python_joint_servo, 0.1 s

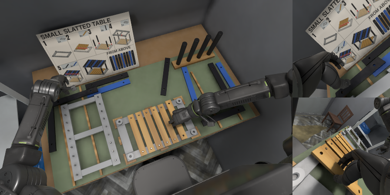R joints 72 55 -120 119 64 -21 -23, 343 -118 63, 12 1 -99, -1 100 1, 25, tips 13 19 104, 21 56 106, 5 56 105, -8 36 47, -18 35 43. L joints 59 45 -69 69 53 -48 29, 655 318 137, 0 0 -100, -100 0 0, 38, tips 13 -14 104, 20 -65 105, 6 -64 105, -9 -34 55, -19 -34 49. Torso joints 858. Base. Camera 211 103 847, 35 -15 -92, -35 -94 2
right.servo_j([1.264, 0.956, -2.086, 2.075, 1.121, -0.371, -0.403])
right.gripper.move(0.025)
right.move_thumb(0.013, 0.019, 0.104)
right.move_index(0.021, 0.056, 0.106)
right.move_middle(0.005, 0.056, 0.105)
right.move_ring(-0.008, 0.036, 0.047)
right.move_little(-0.018, 0.035, 0.043)
left.servo_j([1.037, 0.792, -1.196, 1.210, 0.932, -0.830, 0.504])
left.gripper.move(0.038)
left.move_thumb(0.013, -0.014, 0.104)
left.move_index(0.020, -0.065, 0.105)
left.move_middle(0.006, -0.064, 0.105)
left.move_ring(-0.009, -0.034, 0.055)
left.move_little(-0.019, -0.034, 0.049)
torso.move(0.858)
base.move(0.000, 0.000, 0.000)

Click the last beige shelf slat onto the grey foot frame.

right.servo_j([1.248, 0.947, -2.086, 2.057, 1.112, -0.359, -0.407])
right.gripper.move(0.010)
right.move_thumb(0.016, 0.041, 0.098)
right.move_index(0.019, 0.042, 0.102)
right.move_middle(0.005, 0.047, 0.101)
right.move_ring(-0.009, 0.036, 0.047)
left.move_thumb(0.013, -0.014, 0.105)
left.move_ring(-0.008, -0.034, 0.055)
left.move_little(-0.018, -0.034, 0.049)
